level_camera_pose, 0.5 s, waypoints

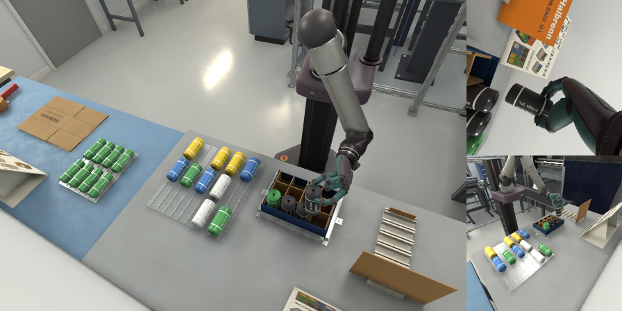R 163 745 432, -93 25 -28, 26 -12 -96, 41, tips 15 19 124, 24 75 125, 7 75 125, -10 43 56, -22 42 51. Base. Camera 955, -8 78 62, 99 11 0
R541686358407525472526488404041t500500500i500500500m500500500r500500500l500500500 B500500500

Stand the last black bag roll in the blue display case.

R549688356409521464537500407027t503533490i498482496m499483494l501500501
